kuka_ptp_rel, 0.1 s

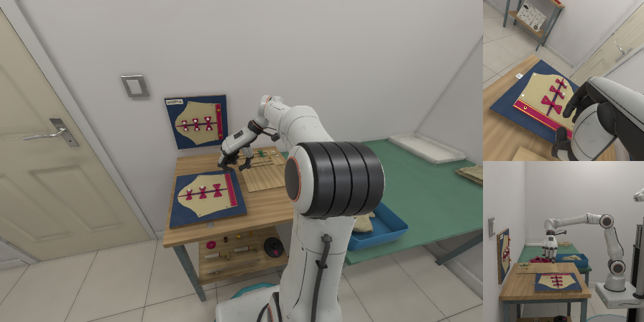R joints 12 10 91 5 104 -136, 552 33 102, 1 1 -100, 6 100 1, 10, tips 24 44 155, 25 90 156, 9 62 105, -14 57 93, -31 56 82. Torso joints 271. Base. Head -14 37. Camera 26 136 553, 78 -19 -60, -24 -97 0

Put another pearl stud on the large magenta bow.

PTP_REL {A1 2.97, A2 0.92, A3 -0.83, A4 -1.38, A5 1.78, A6 -2.73}
GRIP(10.1)
